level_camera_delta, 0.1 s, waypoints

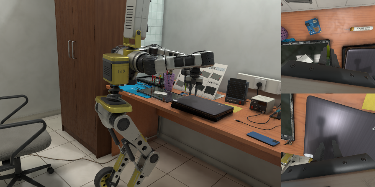R 384 463 1588, 2 100 5, 93 0 -37, 26. L 379 459 1820, -2 100 2, 43 2 -90, 10. Base. Camera 1320, 1 29 96, 100 -4 0

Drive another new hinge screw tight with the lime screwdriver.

R500500499500500500500 L499500501501443499490 B500500500
